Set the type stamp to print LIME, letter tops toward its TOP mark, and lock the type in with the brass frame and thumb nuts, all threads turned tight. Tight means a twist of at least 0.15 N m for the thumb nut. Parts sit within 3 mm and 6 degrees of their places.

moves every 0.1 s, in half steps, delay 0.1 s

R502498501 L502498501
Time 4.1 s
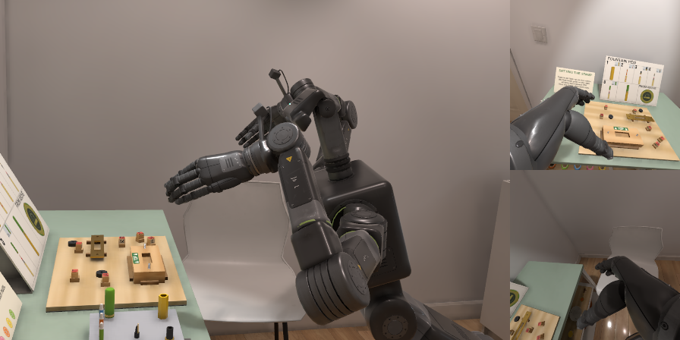C511 R490560675432566468477522595096t515488623i521606624m504606625r487607622l472604602e568546730 L469568544453568556582510556096t515512623i521394624m504394625r487393622l472396602e534589474

R503494500 L503492500
R506482499e510484498 L504482501e497490503
R507468501500500503500e518464497 L507466501500500503500e502478504
R509454502e525444498 L509452502e508464506
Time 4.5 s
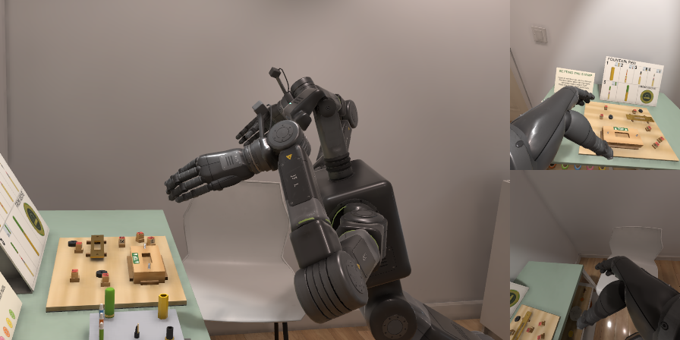C511 R491558675432566468477522595096t515488623i521606624m504606625r487607622l472604602e568545729 L470566544453568556582510556096t515512623i521394624m504394625r487393622l472396602e534588474

R509448502e524432496 L507444501e506456508
R504440501e523426491 L504438501e501452511
R502444501e520430491 L502444501e505454509
R500450500e518434494 L500450500e509456508
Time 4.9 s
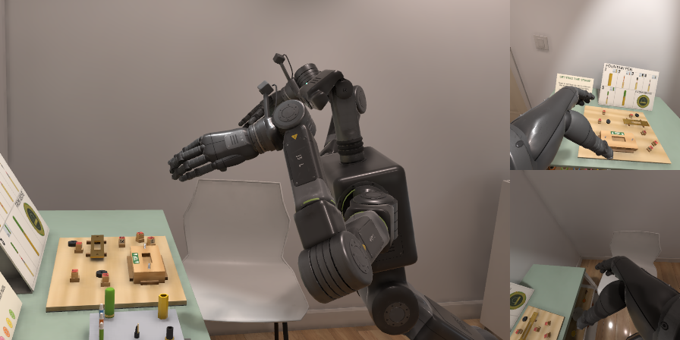C511 R492548675431565468477522595096t515488623i521606624m504606625r487607622l472604602e573533728 L471555544452567557582511556096t515512623i521394624m504394625r487393622l472396602e535580476

R500454500e517436496 L500454500e513458506
R500456500e515438494 L500456500e513458506
R502458501e514440496 L500458500e515460504
R500456500e514440496 L500456500e512460505
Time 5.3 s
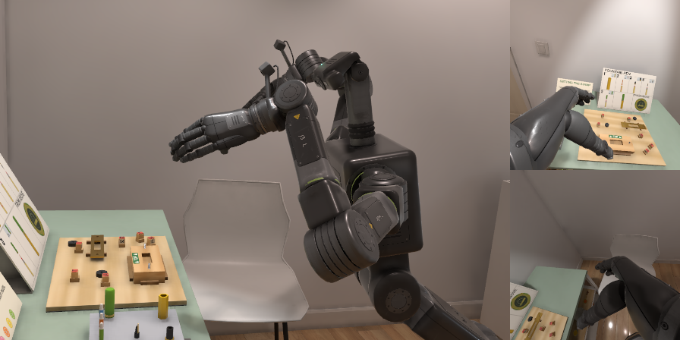C511 R492539675431565468477522595096t515488623i521606624m504606625r487607622l472604602e576520727 L471546544452567556582511556096t515512623i521394624m504394625r487393622l472396602e537571477

R500456500e512440495 L499456502e511460506
R497454500e512438495 L499456502e508460506
R497456500e511438496 L497456500e508460506
R497456500e509438495 L498456499e508460506
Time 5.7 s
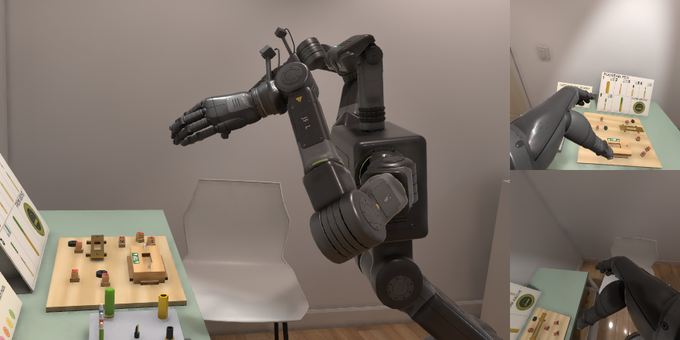C511 R492531675431565468477522595096t515488623i521606624m504606625r487607622l472604602e578508726 L471538544452567556582511556096t515512623i521394624m504394625r487393622l472396602e538564478

R497454500e509438495 L497456500e508458506
R499456502e509440495 L497458500e506460508
R497454500e508438494 L497454500e504458508
R497454500e508438494 L497454500e502460510
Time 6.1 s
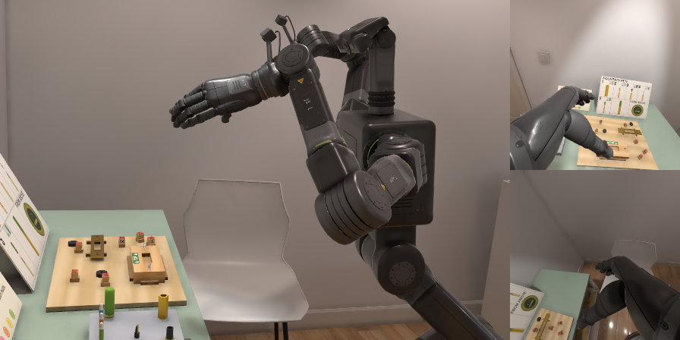C511 R492522675431565468477522595096t515488623i521606624m504606625r487607622l472604602e580497725 L471530544452567556582511556096t515512623i521394624m504394625r487393622l472396602e540556480

R494460501e505438494 L497460500e504464508
R494472501500500497500e504446495 L496474502500500497500e505472507
R494484501e500464497 L494486501e501486506
R497494500e498486499 Le496498505
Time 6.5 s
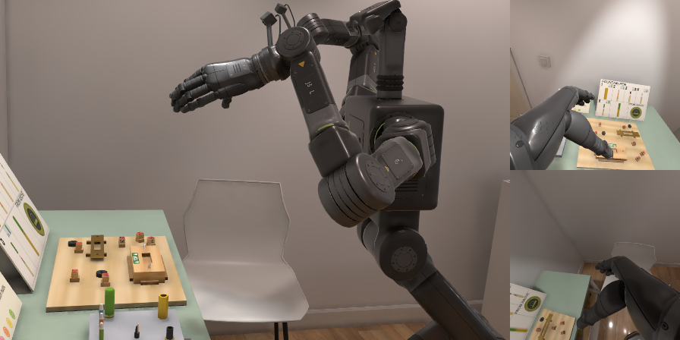C511 R491515675432566468477522595096t515488623i521606624m504606625r487607622l472604602e581485724 L470523544453568556582510556096t515512623i521394624m504394625r487393622l472396602e541549481

hold
hold
hold
hold
hold
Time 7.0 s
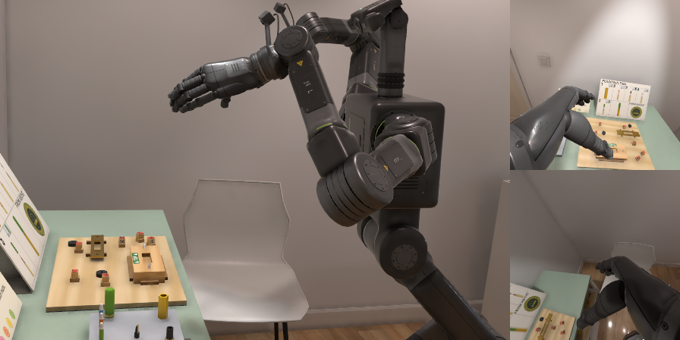C511 R491515675432566468477522595096t515488623i521606624m504606625r487607622l472604602e581483724 L470523544453568556582510556096t515512623i521394624m504394625r487393622l472396602e540549482

B500500505
B500500515
B501500527
B501500538
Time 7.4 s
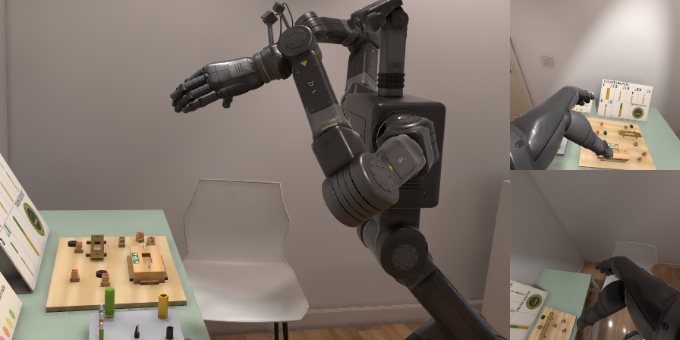C511 R489515673433566466475522594096t515488623i521606624m504606625r487607622l472604602e579483724 L472523541451568555580510559096t515512623i521394624m504394625r487393622l472396602e542549481

B502500548
B502499557
B502499566
B502500573
